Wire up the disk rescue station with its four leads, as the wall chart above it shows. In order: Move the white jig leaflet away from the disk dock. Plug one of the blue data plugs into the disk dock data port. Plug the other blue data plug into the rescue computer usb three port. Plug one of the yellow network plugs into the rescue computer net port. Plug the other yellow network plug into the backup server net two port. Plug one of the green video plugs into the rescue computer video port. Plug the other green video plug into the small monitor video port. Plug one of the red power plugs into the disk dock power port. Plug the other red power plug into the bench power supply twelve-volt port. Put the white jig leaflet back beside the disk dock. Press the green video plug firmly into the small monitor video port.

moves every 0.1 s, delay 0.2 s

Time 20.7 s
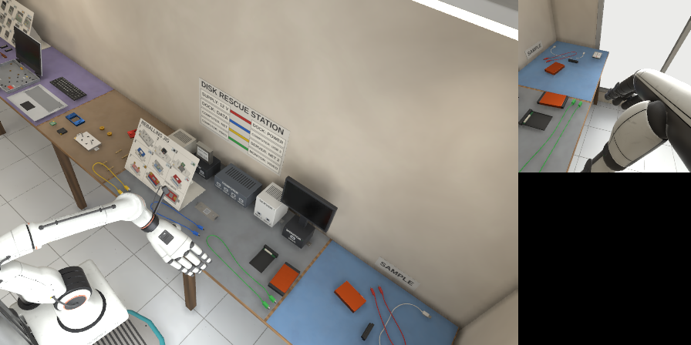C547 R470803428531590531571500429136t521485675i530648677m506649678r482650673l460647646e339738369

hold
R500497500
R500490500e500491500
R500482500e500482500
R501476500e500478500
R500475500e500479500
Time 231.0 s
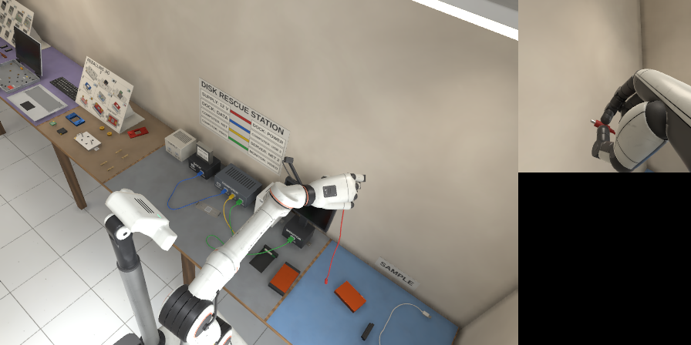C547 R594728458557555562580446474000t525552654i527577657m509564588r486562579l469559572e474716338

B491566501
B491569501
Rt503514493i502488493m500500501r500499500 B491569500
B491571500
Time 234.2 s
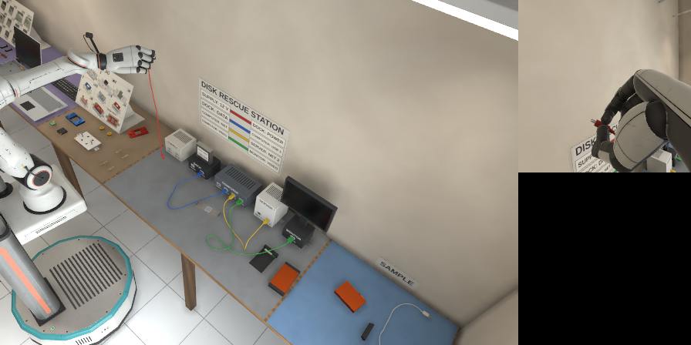C547 R403728613556555562581446474000t526551654i526577657m509564589r486561579l469559572e284716492

B494544500
B495541500
B495539500
B495536501
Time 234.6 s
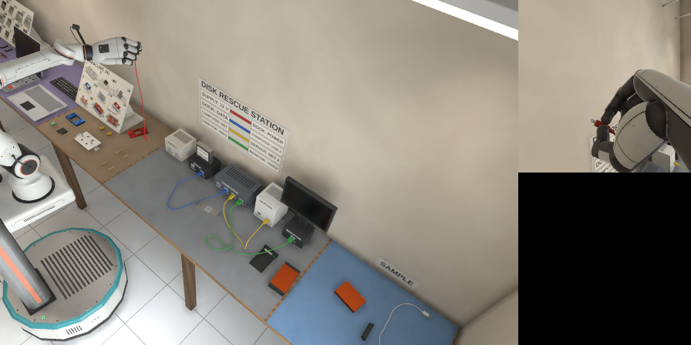C547 R388728626556555562580446474000t526551654i526577657m509564589r486561579l469559572e269716505

B496534501
B496531500
B496527500
B497523500
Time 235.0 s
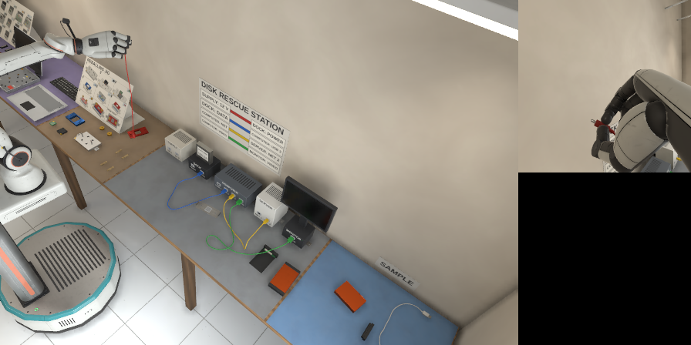C547 R376728636556555562580446474000t526551654i526577657m509564589r486561579l469559572e257716514

B498521500
R501500499500499500500 B498518500
B498514500
B498510500
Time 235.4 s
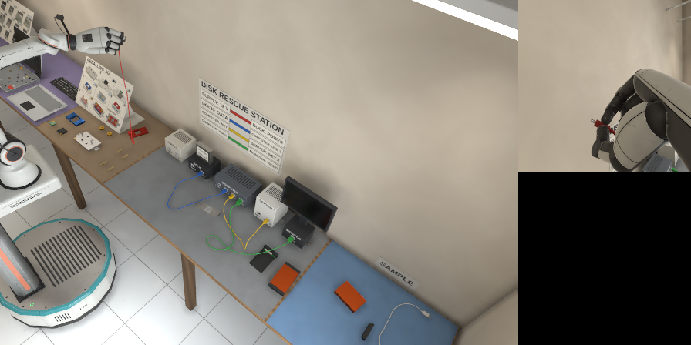C547 R368729642556555562581446475000t526551654i526577657m509564589r486561579l469559572e250716520

B499507500
B500504500
hold
hold
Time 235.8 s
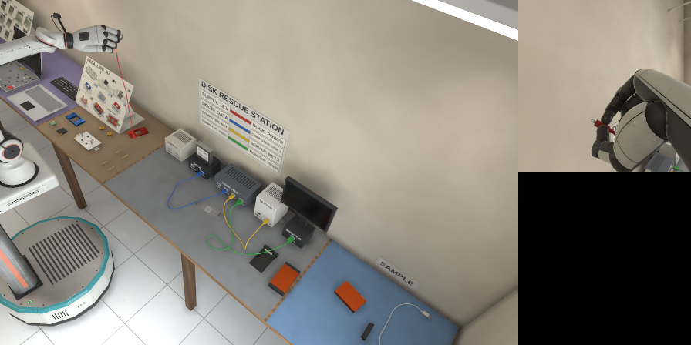C547 R366728644556555562581446475000t526551654i526577657m509564589r486561579l469559572e247716522

hold
R500499499
hold
hold
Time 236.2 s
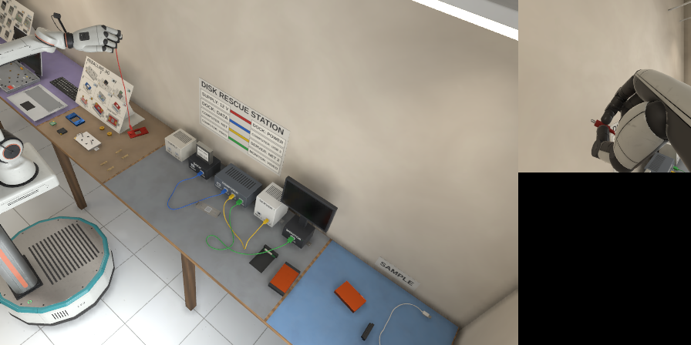C547 R366729644556555563581446475000t526551654i526577657m509564589r486561579l469559572e247716522

hold
hold
Rt501513493
hold
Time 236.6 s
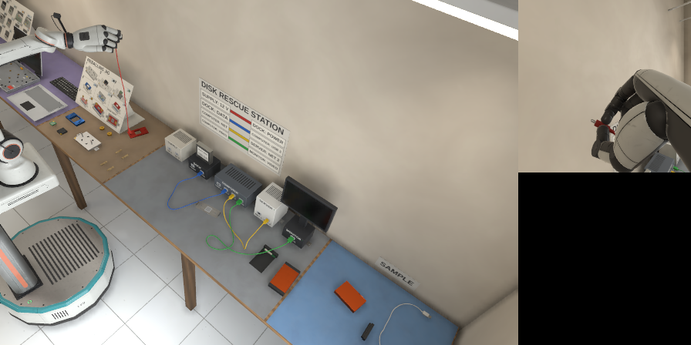C547 R366728644556555563581446475000t526551654i526577657m509564589r486561579l469559572e247716522

hold
hold
hold
hold
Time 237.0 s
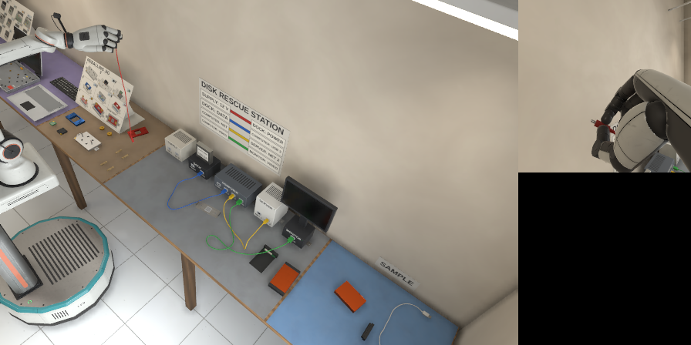C547 R366728644556555563581446475000t525552654i526577657m509564589r486561579l469559572e247716522

hold
hold
hold
hold
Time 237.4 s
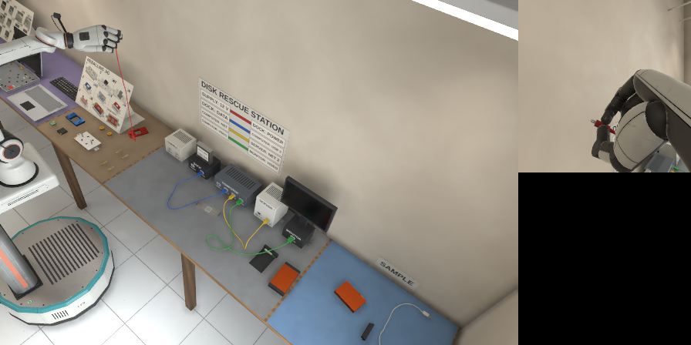C547 R366728644556555563581446475000t525552654i526577657m509564589r486561579l469559572e247716522

hold
hold
hold
hold
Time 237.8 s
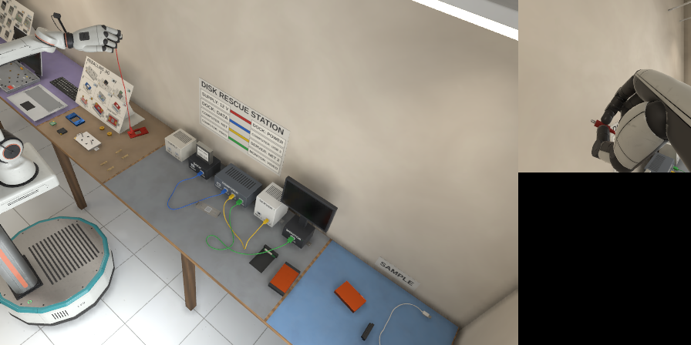C547 R366728644556555563581446475000t525552654i526577657m509564589r486561579l469559572e247716522

hold
hold
hold
hold
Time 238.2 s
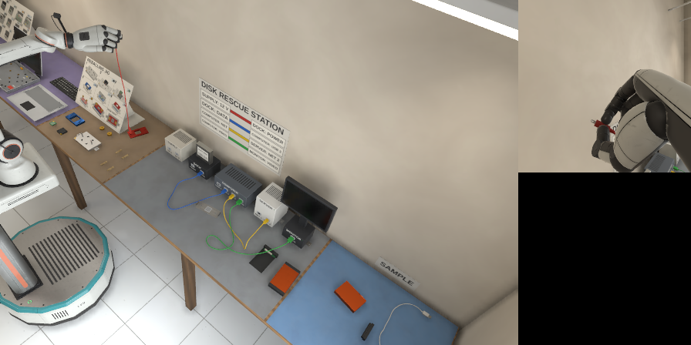C547 R366728644556555563581446475000t525552654i526577657m509564589r486561579l469559572e247716522

hold
hold
hold
hold
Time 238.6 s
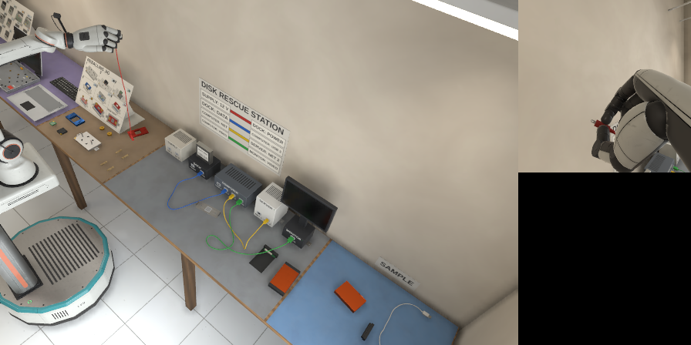C547 R366728644556555563581446475000t525552654i526577657m509564589r486561579l469559572e247716522

hold
hold
hold
hold
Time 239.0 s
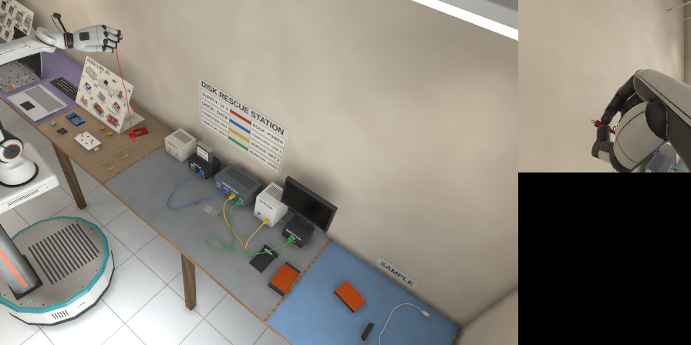C547 R366728644556555563581446475000t525552654i526577657m509564589r486561579l469559572e247716522

hold
hold
hold
hold
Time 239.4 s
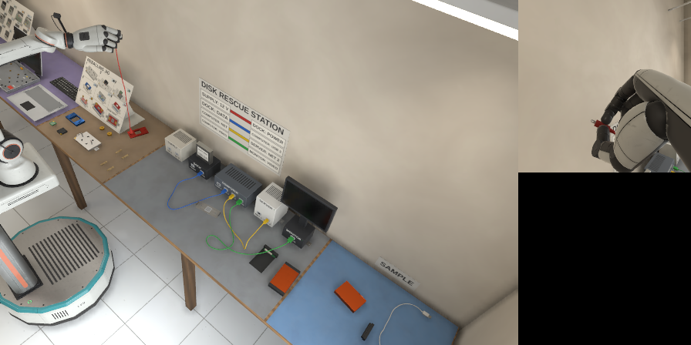C547 R366728644556555563581446475000t525552654i526577657m509564589r486561579l469559572e247716522

hold
hold
hold
hold
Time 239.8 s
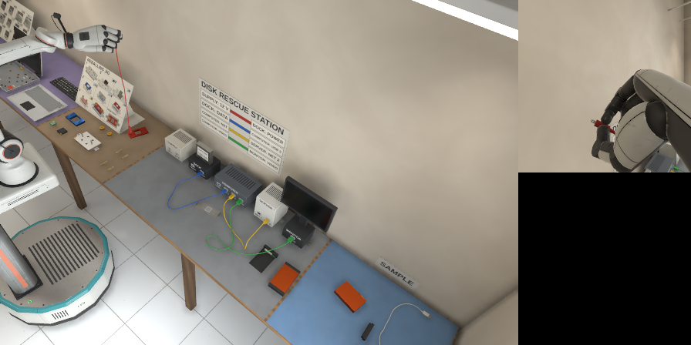C547 R366728644556555563581446475000t525552654i526577657m509564589r486561579l469559572e247716522

hold
hold
hold
hold
